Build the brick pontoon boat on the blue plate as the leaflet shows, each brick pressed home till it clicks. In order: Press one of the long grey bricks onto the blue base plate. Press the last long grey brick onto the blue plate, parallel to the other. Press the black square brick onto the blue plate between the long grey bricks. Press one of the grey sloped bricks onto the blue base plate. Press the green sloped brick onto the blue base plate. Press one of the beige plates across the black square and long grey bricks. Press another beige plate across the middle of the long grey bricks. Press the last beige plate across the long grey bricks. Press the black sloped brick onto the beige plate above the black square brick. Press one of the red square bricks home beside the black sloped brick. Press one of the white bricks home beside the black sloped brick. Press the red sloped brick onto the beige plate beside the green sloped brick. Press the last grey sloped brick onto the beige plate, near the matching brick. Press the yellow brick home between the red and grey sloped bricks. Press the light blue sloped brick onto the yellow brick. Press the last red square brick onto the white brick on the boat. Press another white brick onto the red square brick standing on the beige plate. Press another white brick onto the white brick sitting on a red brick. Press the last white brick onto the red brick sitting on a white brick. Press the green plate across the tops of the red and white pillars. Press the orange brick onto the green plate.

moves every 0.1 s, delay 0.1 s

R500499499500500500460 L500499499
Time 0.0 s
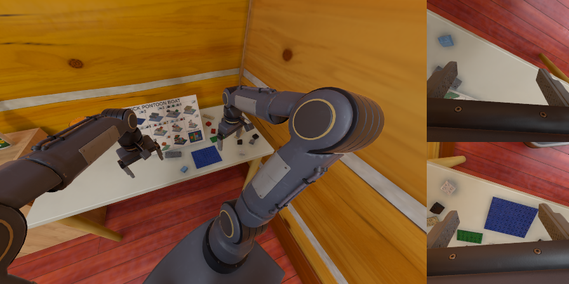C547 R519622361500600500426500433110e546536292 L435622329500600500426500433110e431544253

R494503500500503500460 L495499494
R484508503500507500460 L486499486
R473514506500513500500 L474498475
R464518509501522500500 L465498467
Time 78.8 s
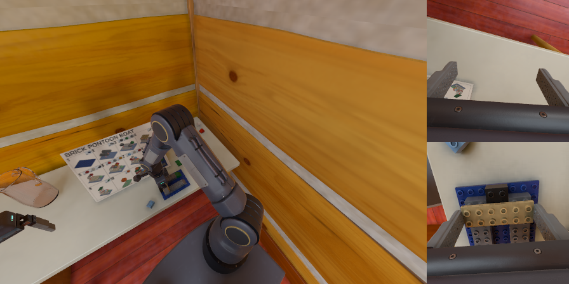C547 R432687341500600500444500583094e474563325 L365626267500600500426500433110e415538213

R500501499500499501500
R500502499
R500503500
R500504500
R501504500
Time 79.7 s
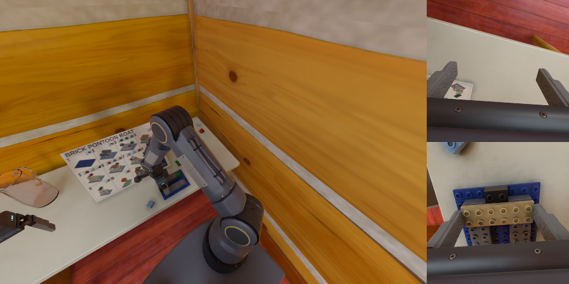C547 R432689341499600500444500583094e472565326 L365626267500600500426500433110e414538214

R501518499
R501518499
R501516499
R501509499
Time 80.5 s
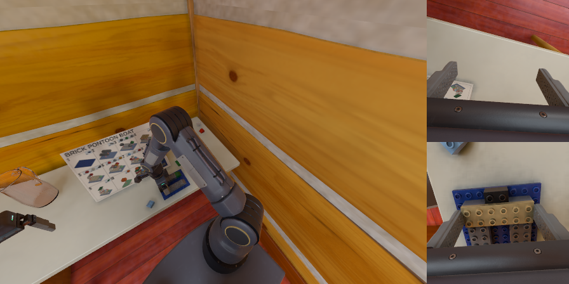C547 R432689341500600500444500583094e472565325 L365626267500600500426500433110e415538213

hold
R501499500500500501513
hold
R501499500
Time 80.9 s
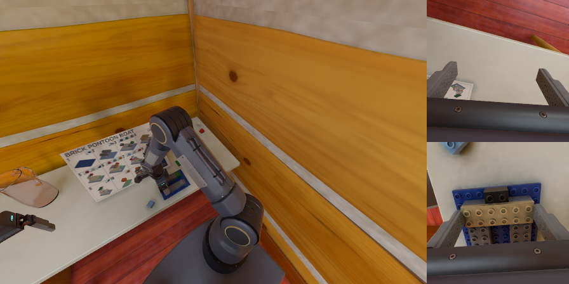C547 R432689341499600500444500583094e472565325 L365626267500600500426500433110e415538213

R501499500500500500500
hold
hold
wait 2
R502488500
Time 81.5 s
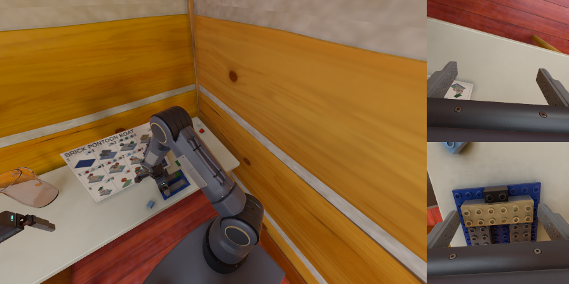C547 R432689341499600500444500583107e472565325 L365626267500600500426500433110e415538213

R505476501500498500500
R511470504500491500500e524481503
R516470507500483500500
R520469510500474500500
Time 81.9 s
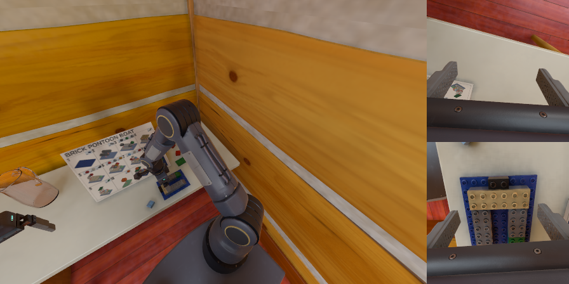C547 R435680342499600500436500577107e478560325 L365626267500600500426500433110e415538213

R522470510500468500500
R523472510500467499500
R523475511500470499500
R520483509500477500500
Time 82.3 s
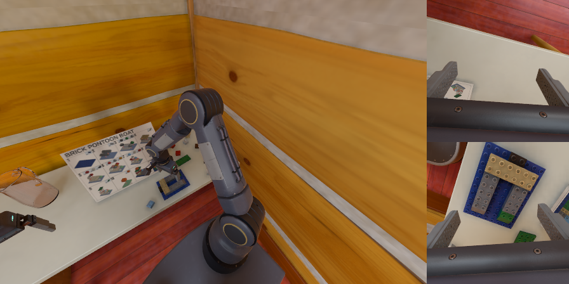C547 R444667347500600500409500541107e493552327 L365626267500600500426500433110e414538213

R515492507500486500500
R509498503500493499500
hold
hold
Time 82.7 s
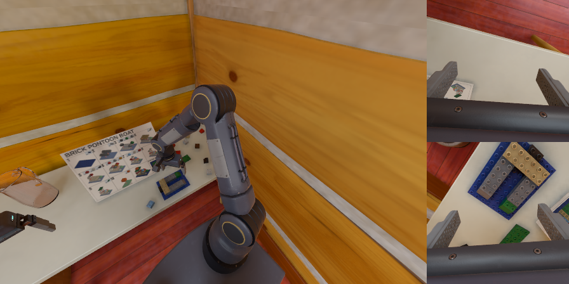C547 R449664349500600500403501522107e501550328 L365626267500600500426500433110e414538213

hold
B503498500
B510491499
B521482499
B531473498
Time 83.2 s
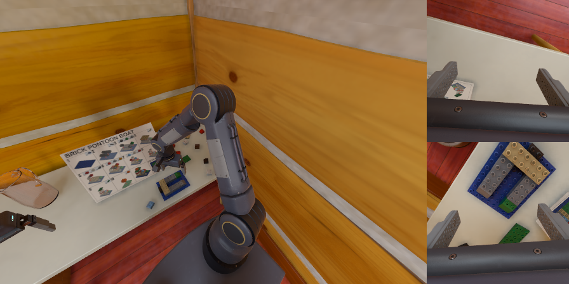C547 R449664350501600500403501523107e501550330 L365626267500600500426500433110e415538215

R501501503 B538467498
B543463498
B545461498
B543463497
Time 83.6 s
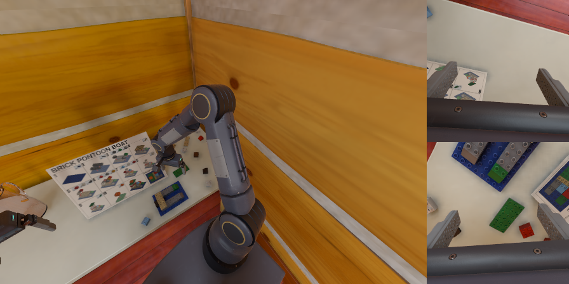C547 R449664349501600500403501523107e501550332 L365627267500600500426500433110e414538217

B539467498
B533472498
B522481499
B511490499
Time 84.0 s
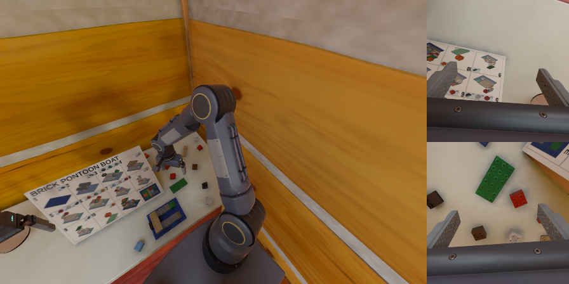C547 R449664349501600499403501523107e501550328 L365627266500600499426500433110e415538213

hold
hold
hold
hold
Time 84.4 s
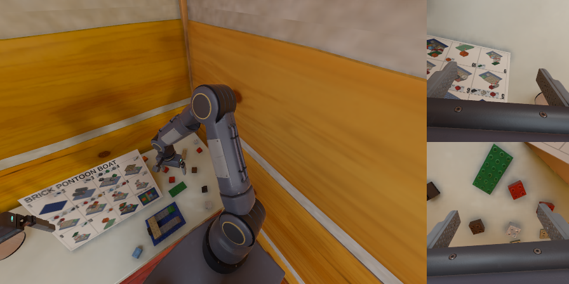C547 R449664349500600500403501523107e501550328 L365626267500600500426500433110e415538213

hold
hold
hold
R495504508
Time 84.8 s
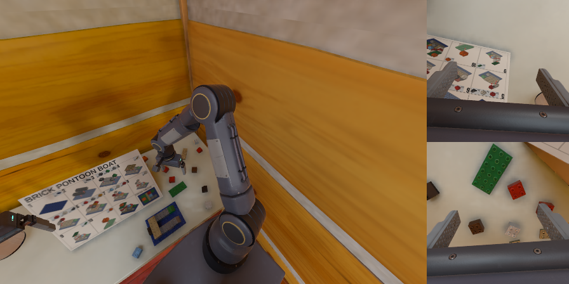C547 R449664349501600500403501523107e501550328 L365626267500600500426500433110e414538213

R487510519
R479516531
R474519539
R471522543
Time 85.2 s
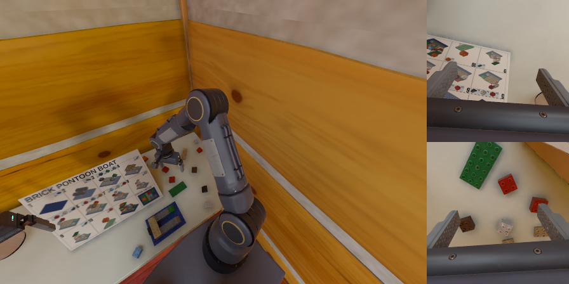C547 R444668357501600499403501523107e495556333 L365627267500600500426500433110e414538213

R470523544
R470523544
R470522544501500501500
R474519538
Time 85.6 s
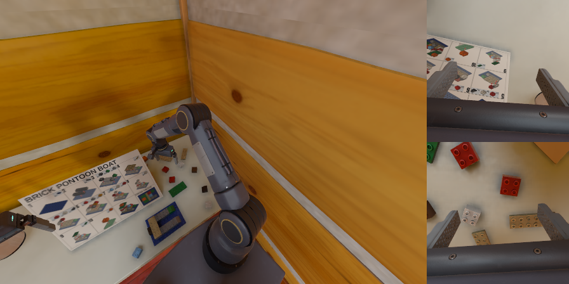C547 R431678377501600499403501523107e484574342 L365626267500600500426500433110e415538213

R478516531
R483512524
R489507516
R495503508
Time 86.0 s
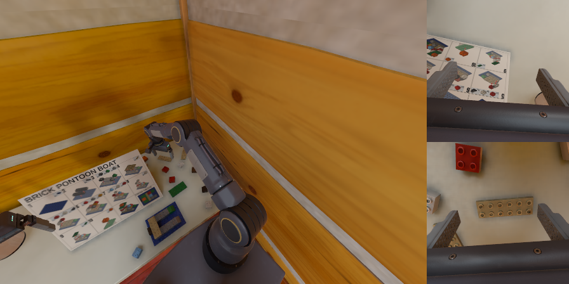C547 R421686391501600499403501523107e476593346 L365626267500600500426500433110e415538213

hold
hold
hold
R501509500
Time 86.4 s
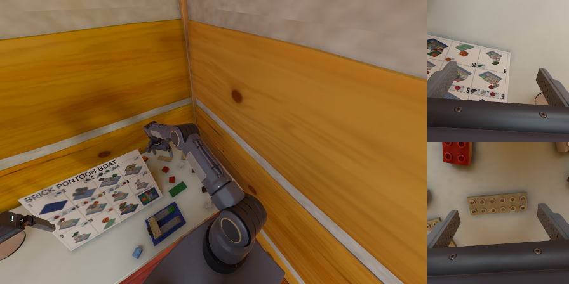C547 R420687393500600500403500523107e474596347 L365626267500600500426500433110e415538213

R501519500
R502521500
R501517499
R501510499
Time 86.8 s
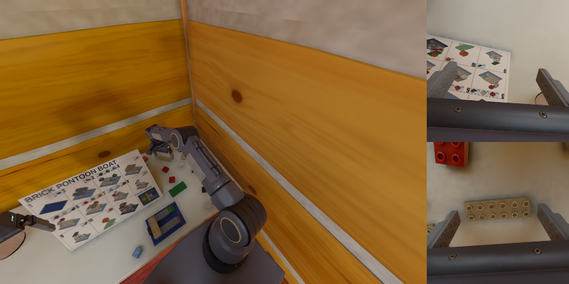C547 R420693393500600500403500523107e474600347 L365627267500600500426500433110e415538213

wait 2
R501499499500500500460
R501499499500500500460
R500499499500500500460
hold
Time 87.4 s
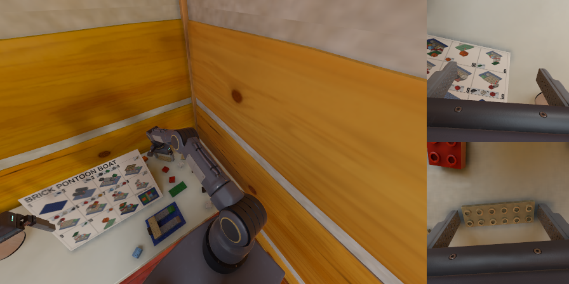C547 R420696393500600500403500523107e473602347 L365626267500600500426500433110e415538213

hold
R501499500500500501460
R501499500500500501490
R501499500500500500490
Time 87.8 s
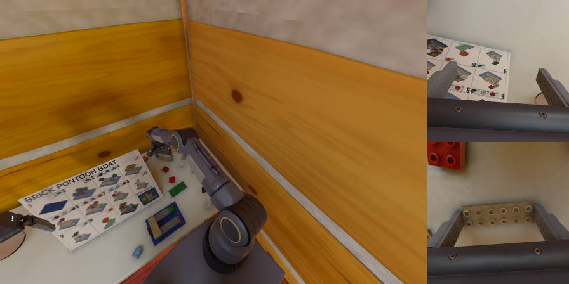C547 R420696393500600500403500523094e473602347 L365626267500600500426500433110e415538213

R501499499500500500490
hold
hold
hold
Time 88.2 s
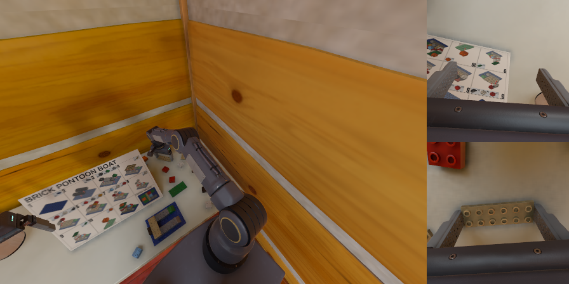C547 R420696393500600500403500523094e473602347 L365626267500600500426500433110e415538213

hold
R503488498
R508477494500501500500
R521472485500504500500e519458500
R535475474500506500500e527448498
